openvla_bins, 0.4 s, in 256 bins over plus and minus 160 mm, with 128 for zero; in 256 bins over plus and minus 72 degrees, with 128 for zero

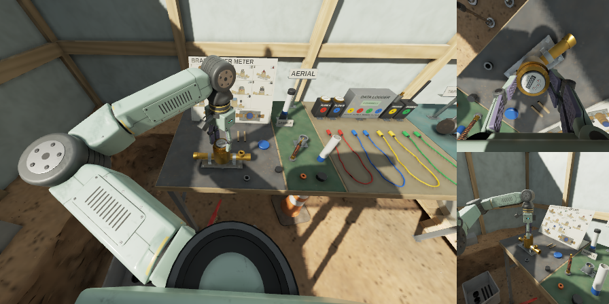R -26 -35 565, 0 65 76, -75 -50 43, 57. Camera 521, 0 -65 -76

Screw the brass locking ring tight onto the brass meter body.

129 128 128 128 128 128 143
